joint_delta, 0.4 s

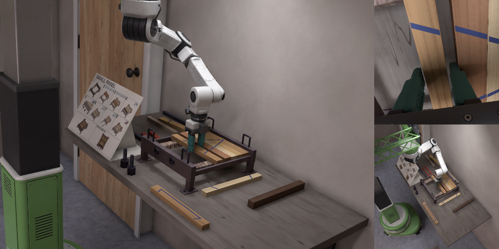R joints -32 75 128 121 -55 -68 -11, 555 -122 91, 0 0 -100, 100 0 0, 40. Torso joints 599. Base. Camera -605 -1427 842, 60 72 -35, 78 -62 8

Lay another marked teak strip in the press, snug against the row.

R506492503545583452431496 B500500500
